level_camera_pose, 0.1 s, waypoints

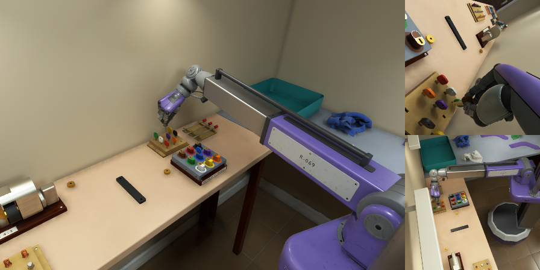R -108 562 967, -27 94 22, -64 0 -77, 0, tips 16 41 121, 23 59 122, 7 54 122, -8 28 69, -16 30 60. Base. Camera 684, 4 54 84, 100 -8 0
R473640492473594522436500423000t500500500i500500500m500500500r500500500l500500500 B500500500

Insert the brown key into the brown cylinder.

R488638469472594520443500418001t501512495i500496499m498493497r500500495l500501498
